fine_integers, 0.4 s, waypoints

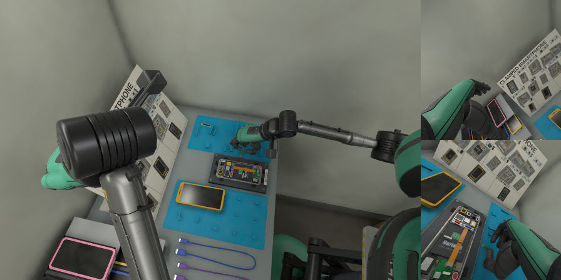R 421 -321 881, 0 1 -100, 100 -3 0, 5, tips 17 33 107, 18 61 108, 7 43 74, -10 40 66, -21 39 60. L 603 40 1254, 0 0 -100, -100 0 0, 96, tips 15 12 123, 21 -106 124, 4 -106 125, -13 -107 122, -28 -104 102. Base. Camera 377 127 1617, 20 -51 -84, -94 -35 -1
42059,-32071,88135,-22488,-21830,-154,467,1736,3270,10658,1804,6143,10778,658,4332,7431,-974,4018,6618,-2133,3887,5968,60292,3952,125376,22195,-22201,-43,9600,1512,1203,12308,2107,-10567,12423,400,-10621,12529,-1251,-10689,12155,-2806,-10441,10220,0,0,0

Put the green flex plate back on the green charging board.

42797,-32971,87409,-23109,-21288,-215,464,1730,3226,10654,1803,6113,10764,656,4334,7444,-980,4022,6540,-2112,3890,5976,60300,3958,125363,22193,-22199,-48,9600,1512,1203,12308,2107,-10567,12423,400,-10621,12529,-1251,-10689,12155,-2806,-10441,10219,-3,-6,-3
